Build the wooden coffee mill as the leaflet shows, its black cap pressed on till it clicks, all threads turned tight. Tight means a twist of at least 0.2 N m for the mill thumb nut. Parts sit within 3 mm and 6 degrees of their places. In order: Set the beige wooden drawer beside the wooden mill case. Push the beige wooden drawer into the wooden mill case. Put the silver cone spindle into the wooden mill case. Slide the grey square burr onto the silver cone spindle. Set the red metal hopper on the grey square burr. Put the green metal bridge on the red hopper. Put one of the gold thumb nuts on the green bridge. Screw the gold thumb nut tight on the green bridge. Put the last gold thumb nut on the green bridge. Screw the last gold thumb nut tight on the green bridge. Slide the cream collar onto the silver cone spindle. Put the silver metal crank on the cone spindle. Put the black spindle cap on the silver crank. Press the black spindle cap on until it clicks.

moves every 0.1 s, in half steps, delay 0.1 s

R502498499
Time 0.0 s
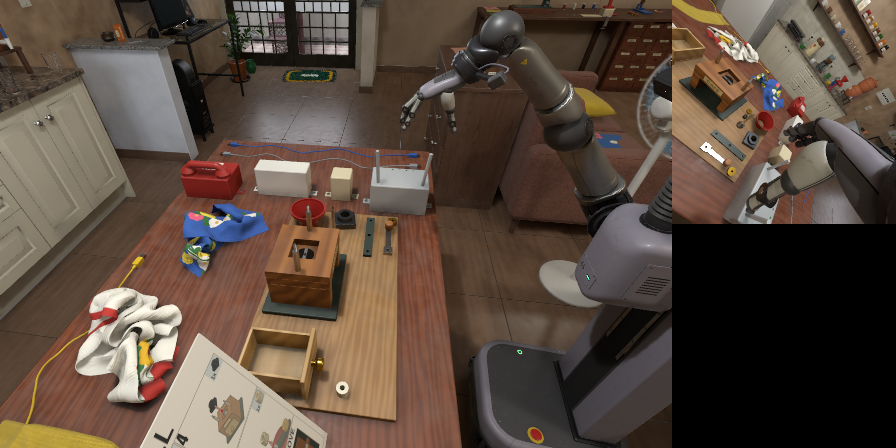C540 R545580422500600500402500521081t513490603i518589604m503590605r489590602e623586429

R502494499e500494500
R501482497e500482500
R501464497e497468495
R501446497e487468475
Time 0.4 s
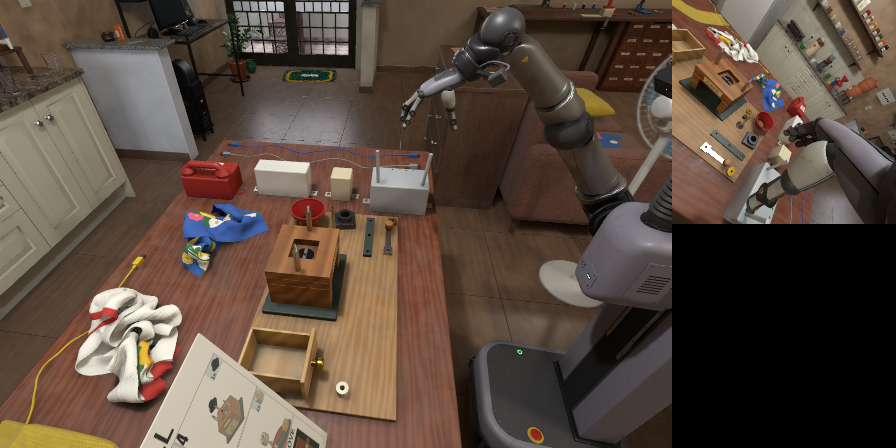C540 R546578422500600500402500521081t513490603i518589604m503590605r489590602e623585429

R501434497e487460475
R501434497e492454484
R499436498e498446496
R500442500e500446500
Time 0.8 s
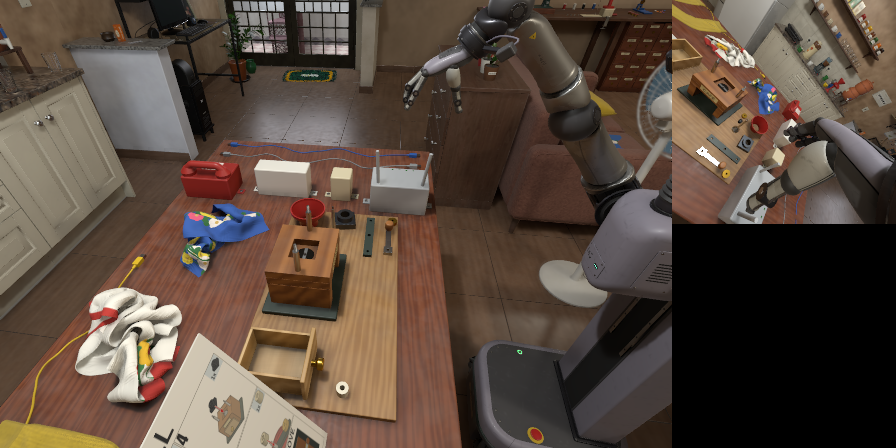C540 R546568422499600500402499521081t513490603i518589604m503590605r489590602e621578426

R499452498e505440513
R499468498e515444528
Re513464525
hold
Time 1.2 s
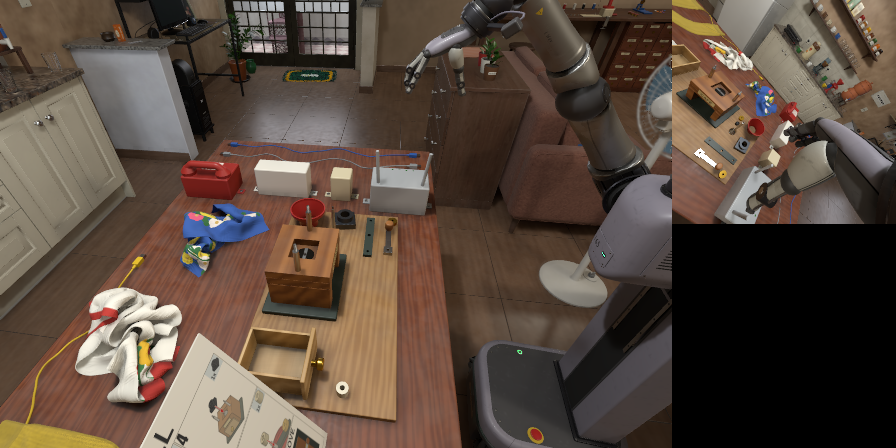C540 R545560422500600500402500521081t513490603i518589604m503590605r489590602e622568428

R502498499
hold
hold
hold
B501500503
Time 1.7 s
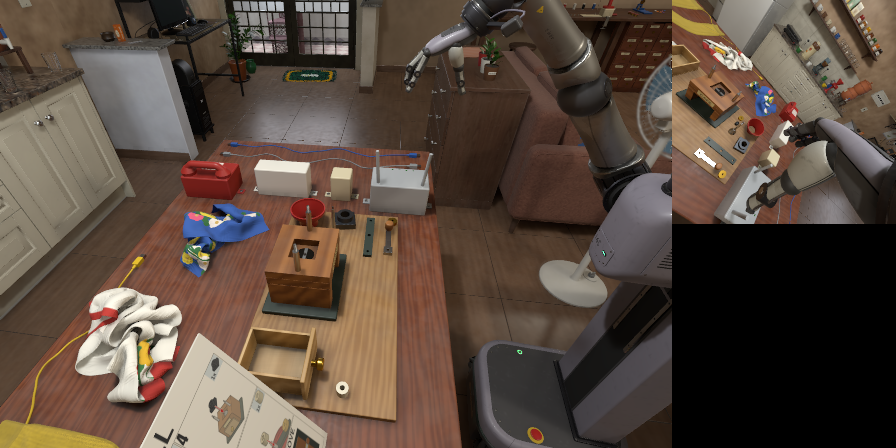C540 R545560422500600500402500521081t513490603i518589604m503590605r489590602e623566429

B503501509
B506502519
B509504529
B512505538
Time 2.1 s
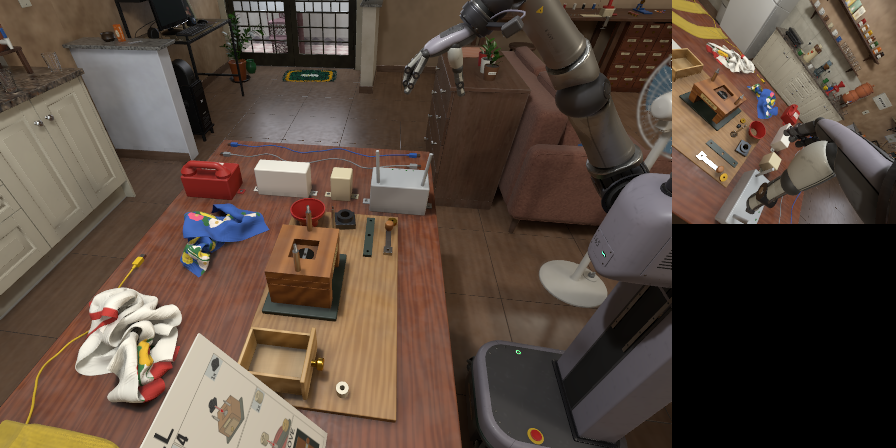C540 R544560419500600500402500518081t513490603i518589604m503590605r489590602e620566427

B514506546
B516507553
B518508560
B520509566
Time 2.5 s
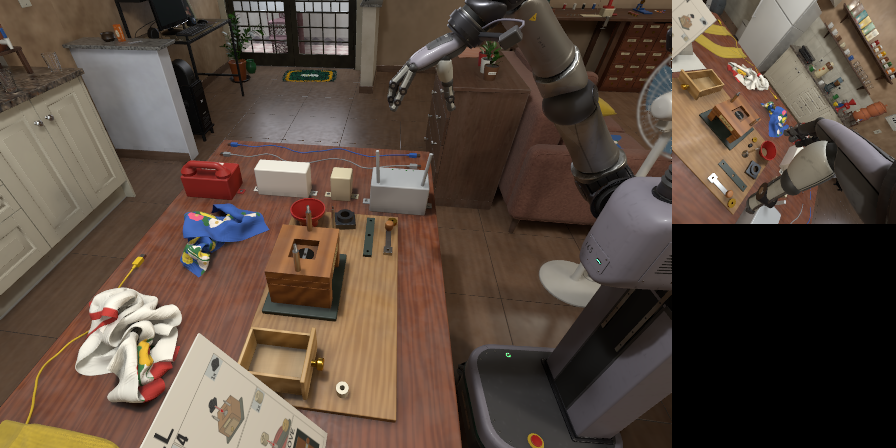C540 R534560398500600500400500505081t513490603i518589604m503590605r489590602e609566418

B522510572
B523510575
B524511578
B524511579
